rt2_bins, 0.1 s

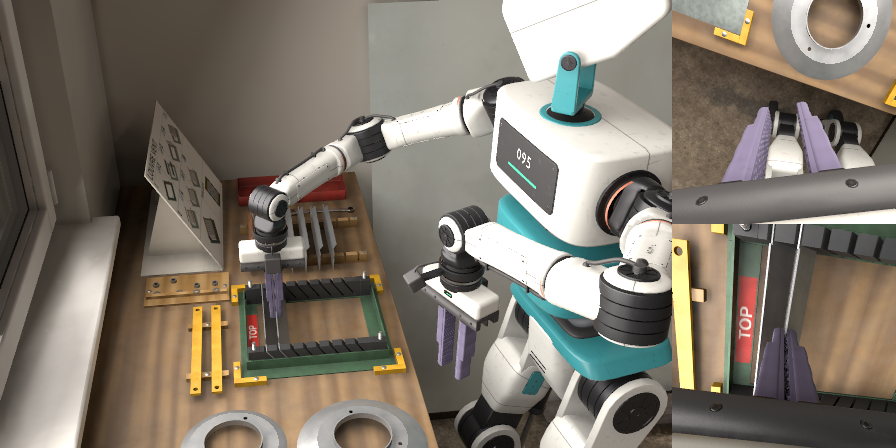R 537 -262 56, -1 0 -100, -98 19 1, 2. L 341 180 218, -1 0 -100, 30 -95 0, 31. Base. Camera 837 1142 1135, -25 -82 -52, -95 30 -1

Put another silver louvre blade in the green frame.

0 128 128 128 128 128 128 216 128 128 128 128 128 128 194 128 128 128
